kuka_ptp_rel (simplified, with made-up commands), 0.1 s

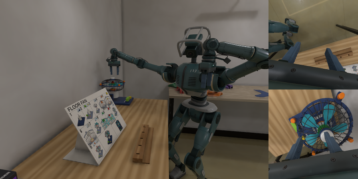R joints 130 73 -107 59 -91 115 134, 396 -611 296, -1 1 -100, 50 -87 -1, 58. L joints 152 59 -125 107 -56 102 142, 368 301 329, 0 -1 -100, 99 16 0, 68. Torso joints 300. Base. Camera 1194 739 507, -59 -77 -23, -79 61 0

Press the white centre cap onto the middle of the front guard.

R: PTP_REL {A1 2.53, A2 -0.22, A3 -2.07, A4 4.79, A5 2.88, A6 0.27, A7 -2.52}
L: PTP_REL {A1 0.04, A2 -0.11, A3 0.05, A4 -0.12, A5 0.09, A6 0.08, A7 -0.01}
SET_torso({t1 -0.8})
